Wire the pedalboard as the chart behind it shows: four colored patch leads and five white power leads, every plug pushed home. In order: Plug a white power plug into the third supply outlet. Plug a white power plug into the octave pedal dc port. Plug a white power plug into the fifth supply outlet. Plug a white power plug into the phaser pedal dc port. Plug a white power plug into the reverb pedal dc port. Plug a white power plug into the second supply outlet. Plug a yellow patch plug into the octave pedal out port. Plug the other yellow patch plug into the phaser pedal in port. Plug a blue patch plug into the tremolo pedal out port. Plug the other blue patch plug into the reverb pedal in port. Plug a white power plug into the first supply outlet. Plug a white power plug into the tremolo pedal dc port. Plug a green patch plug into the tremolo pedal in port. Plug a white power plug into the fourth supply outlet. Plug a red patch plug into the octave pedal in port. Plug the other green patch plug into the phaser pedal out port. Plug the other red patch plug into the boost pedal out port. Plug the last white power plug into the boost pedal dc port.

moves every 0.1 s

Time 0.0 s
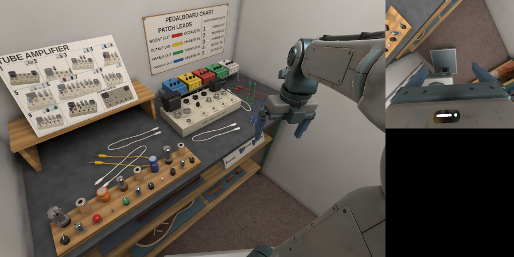C542 R563598349500600500600500507110e546523265 E496542

hold
B501500498
B503500492
B507500483
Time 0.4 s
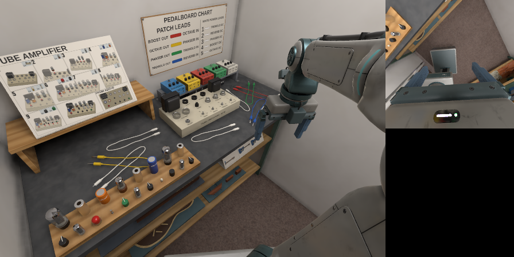C542 R563598349500600500600500507110e546523265 E496542

B510500473
B513500465
R501500500 B516499458
B519499451
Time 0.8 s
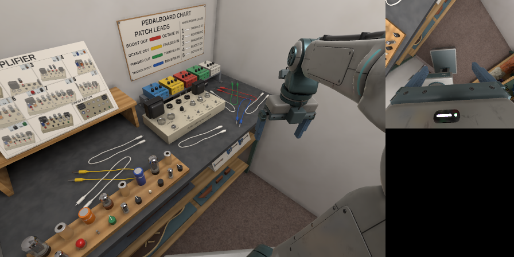C542 R563598349500600500600500507110e546523264 E496542

B522499446
B524499440
B526498434
B528498428
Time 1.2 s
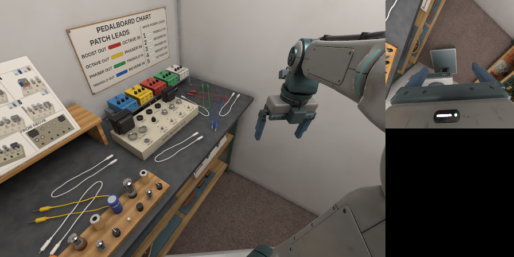C542 R563598349500600500600500507110e546523264 E496542

R501500500 B530498426
B531498423
B532497419
B532497417
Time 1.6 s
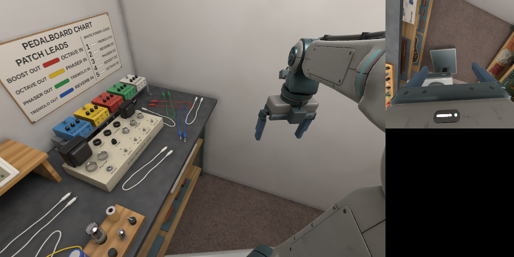C542 R563598349500600500600500507110e546523263 E496542

B532497418
B532497420
B532497420
B532497422
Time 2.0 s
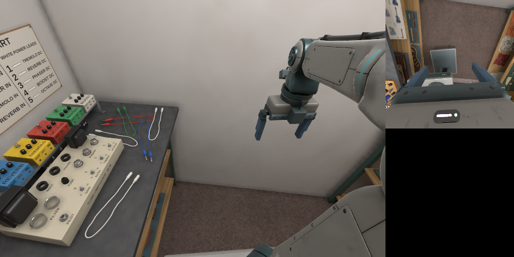C542 R563598349500600500600500507110e546523263 E496542

B531497425
B529498429
B527498433
B525498437
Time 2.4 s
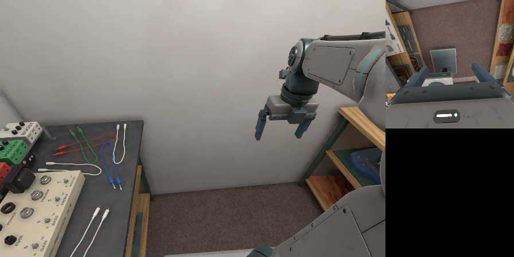C542 R563598349500600500600500507110e546523264 E496542

B523498442
B520498450
B517499457
B515499463
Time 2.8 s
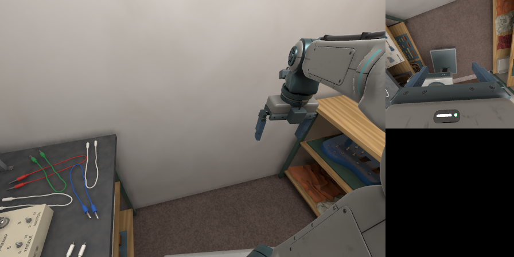C542 R563598349500600500600500507110e546523264 E496542

R499500500 B512499470
B508499477
B505499486
hold
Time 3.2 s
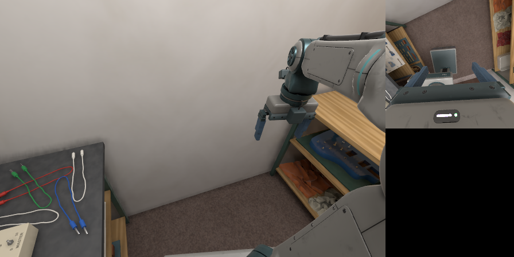C542 R563598349500600500600500507110e546523265 E496542

B501499501
B501499507
B502499515
B504499522
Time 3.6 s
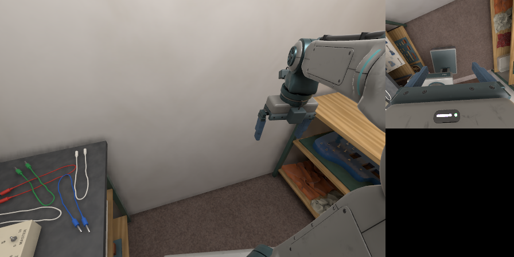C542 R563598349500600500600500507110e546523265 E496542

R499500500 B505499528
B506499534
B508499541
B509499546
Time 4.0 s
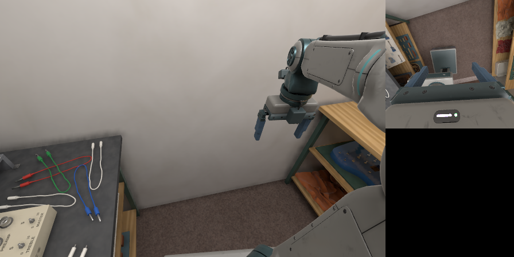C542 R562598349500600500600500507110e546523264 E496542

R499500501 B510500553
B510500559
B511500564
B512500567
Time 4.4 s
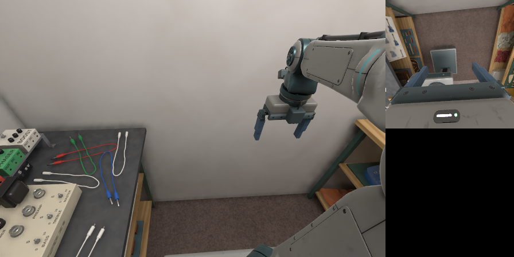C542 R562598349500600500600500507110e546523264 E496542

B513500572
B514500577
B515500581
B516501585
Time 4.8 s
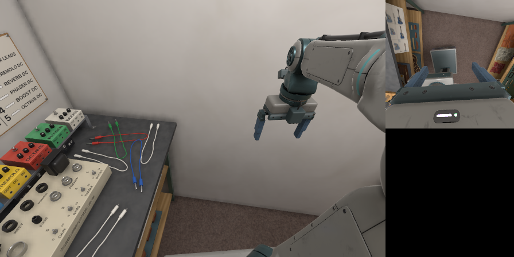C542 R562598349500600500600500507110e546523264 E496542

B516501588
B516501590
B516501591
B517501593
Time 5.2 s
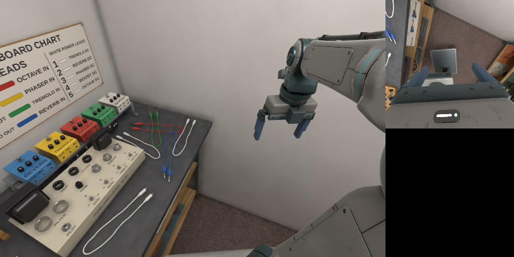C542 R562598349500600500600500507110e546523264 E496542

B517501593
B517501594
R499500500 B517501593
B517501592
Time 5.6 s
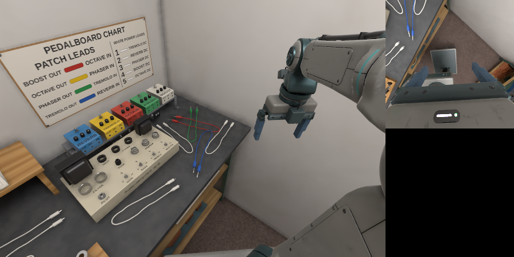C542 R562598349500600500600500507110e546523264 E496542

B517501591
B516501590
B516501588
B516501584
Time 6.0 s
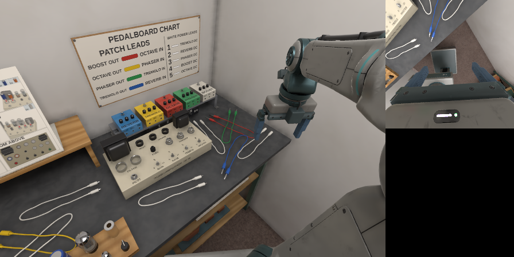C542 R562598349500600500600500507110e546523264 E496542

B515501581
R501500500 B514501578
B513501573
B513501568
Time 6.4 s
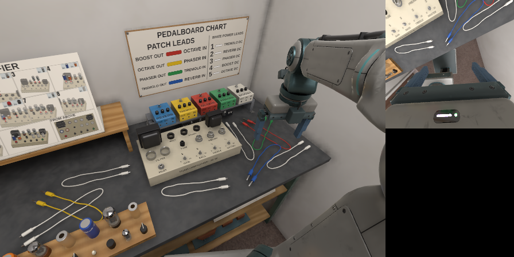C542 R562598349500600500600500507110e546523264 E496542

B512501563
B511501559
B510501553
B509501547
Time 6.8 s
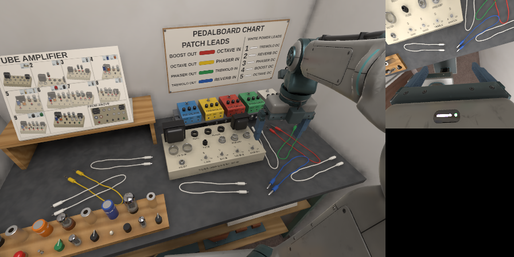C542 R562598349500600500600500507110e546523264 E496542

B508501540
B507501534
B506501527
R501500500 B504500521
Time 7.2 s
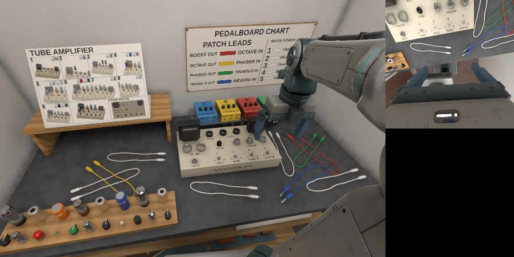C542 R562598349500600500600500507110e546523265 E496542

B503500514
R501500499 B502500508
hold
hold
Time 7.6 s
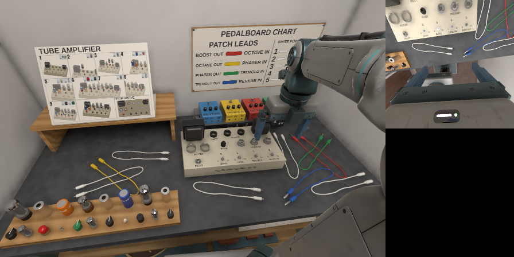C542 R563598349500600500600500507110e546523265 E496542

hold
hold
B500500500
E488504
E461511
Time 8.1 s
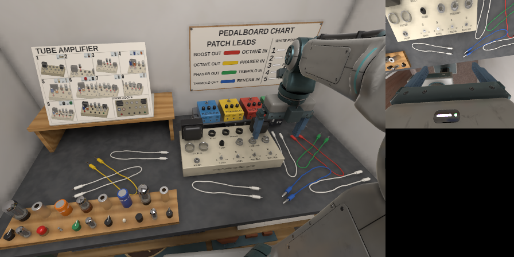C542 R560598351500600500600500509110e545523266 E495543

E431520
E411526
E413525
E436518
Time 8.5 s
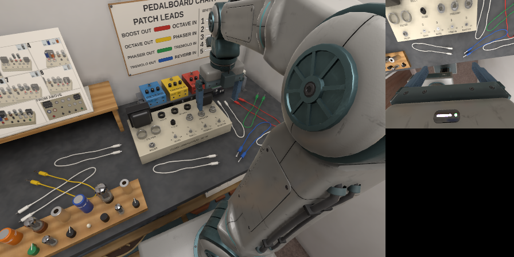C548 R515596365500600500590500543110e530521280 E475548

hold
hold
hold
hold
hold
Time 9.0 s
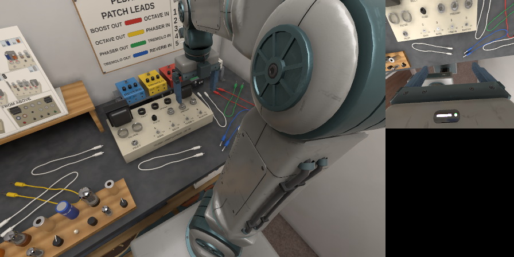C549 R504596366500600500587500550110e526521283 E470550

hold
R506506505500502500500
R513513511500504500493
R519521518500508500500
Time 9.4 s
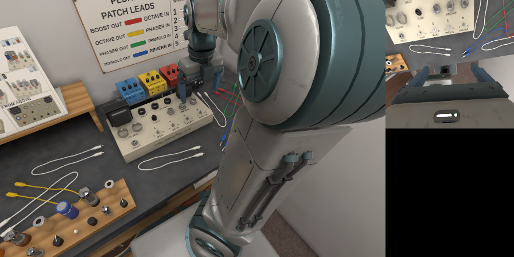C549 R507600369500600500589500546103e523521284 E470550

R524526523501512500487
R529531527502518500500
R533535531502523500487
R535536532502528500500
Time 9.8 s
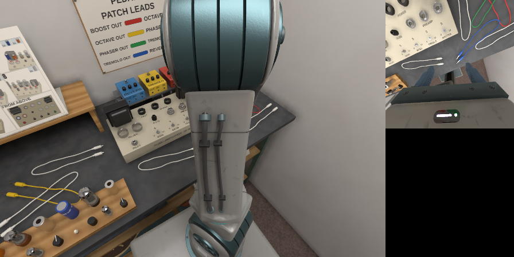C549 R520614381500600501598500519079e507522298 E470550

R536537533502531500486
R536537532503532500500
R535537532503533500486
R535536532503533499500e486531555
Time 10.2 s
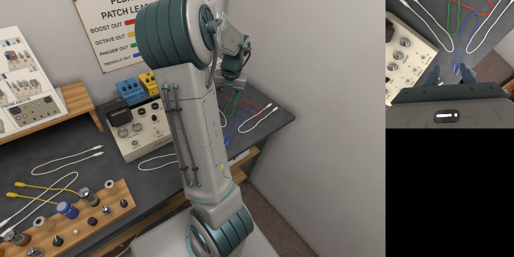C549 R535630395501600504596500470051e495532321 E470550

R535537532502533499488
R535537533502532499500
R535536532502529499492
R532534529502524499500
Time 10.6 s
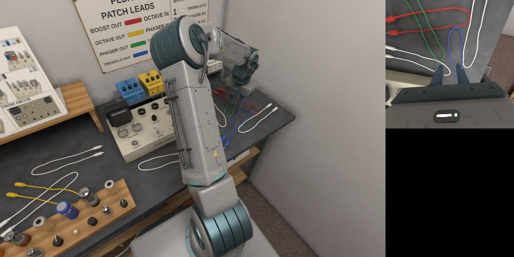C549 R551646409505600504573499432031e494548344 E470550

R529531526502520499496
R524526523502515499500
R520521520502511499500
R515516515501507500500
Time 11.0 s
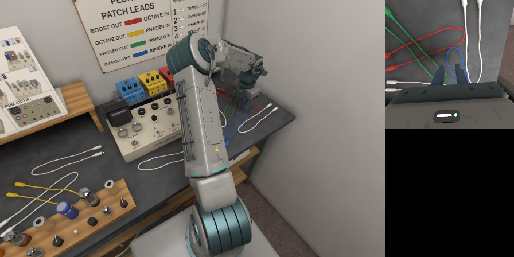C549 R561656418507600505557500418027e499561357 E470550

R511512511501504500500e507516512
R506507506
hold
R499499500500500500500
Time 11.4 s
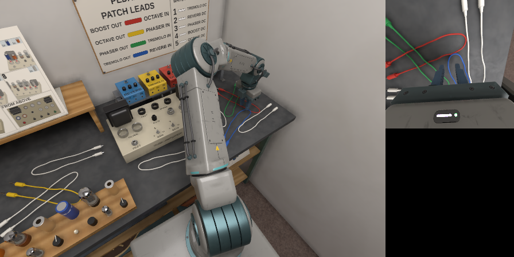C549 R563659420507600505555500417027e501566360 E470550

hold
hold
R500501500
R500503500
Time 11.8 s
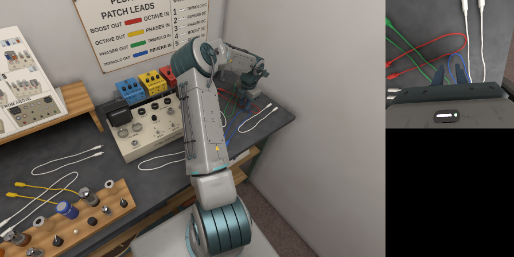C549 R563659420507600505555500417027e501566360 E470550

R499504501
R498505502
R498505502
R499505501
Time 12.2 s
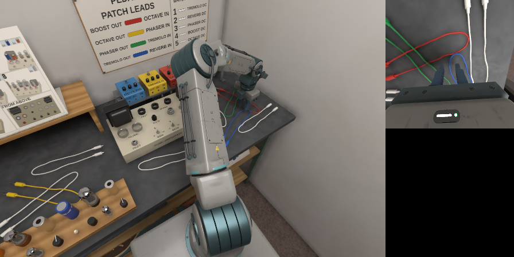C549 R562661421507600505555500417027e501567361 E470550

R500505501
R500506500
R500506500
R500505500
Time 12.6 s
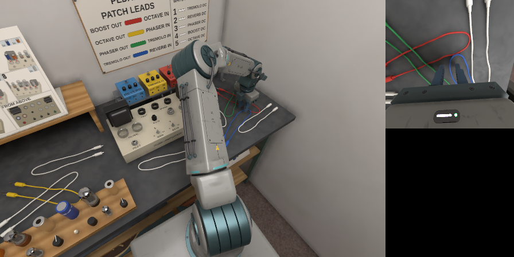C549 R562664421507600505556500417027e501568362 E470550

R500505500
R500506500
R500506500
R500506500
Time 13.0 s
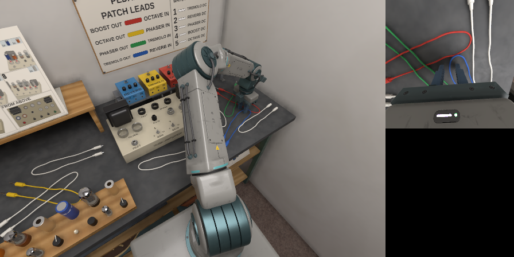C549 R562666421507600505556500417027e502569362 E470550

R500506500
R500506500
R500500500
hold
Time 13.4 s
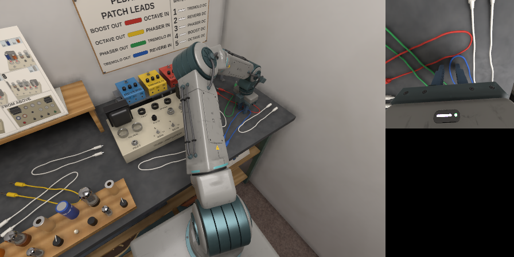C549 R562667421507600505556500417027e502570363 E470550

hold
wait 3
R500500500500500500473
hold
hold
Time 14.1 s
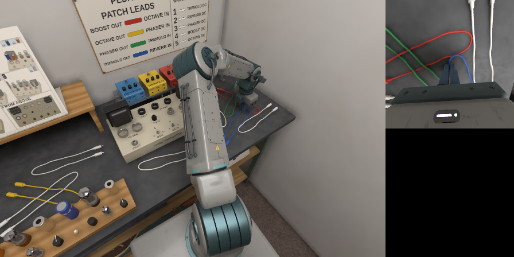C549 R562667421507600505556500417003e502570363 E470550

hold
hold
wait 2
R503496506500498500500
R507493513500496500500
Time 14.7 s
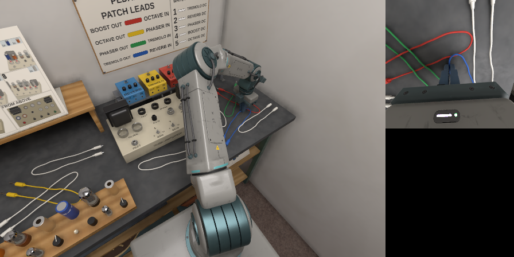C549 R563666422507600505556500417003e503570363 E470550

R511493521500495500500
R514495526500494500500
R516498529500493500500
R515501529500493500500
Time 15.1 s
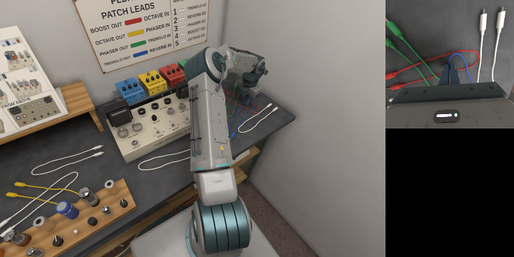C549 R569664433507600505564499423003e510576367 E470550

R513503526500495500500
R510503521501496500500
R508503515501497501500
R505502510501498501519
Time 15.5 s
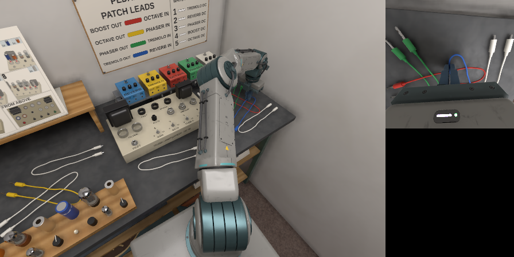C549 R573665442506600505569500427003e519584370 E470550

R503501506
hold
hold
hold
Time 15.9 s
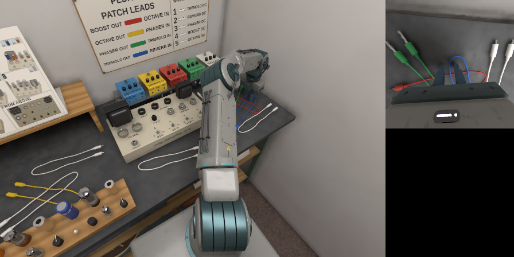C549 R574665443506600506569500428022e521585371 E470550

R500499500
R500496500
R500491500
R500488500
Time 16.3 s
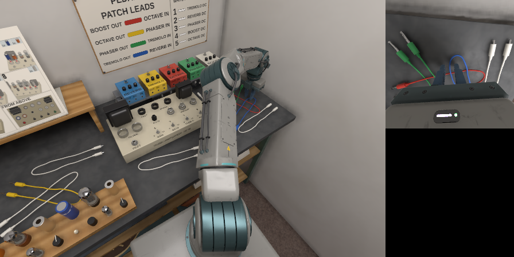C549 R574663443506600506569500428022e521584370 E470550

R499492500
R500497500
R500500500
hold
R499499499
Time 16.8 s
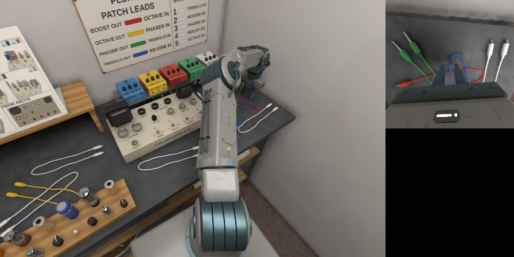C549 R574661443506600506569500428022e521583370 E470550

R495494496500499500500
R489487491500498500500
R480483484500497499500e474477491
R472483477499496499500
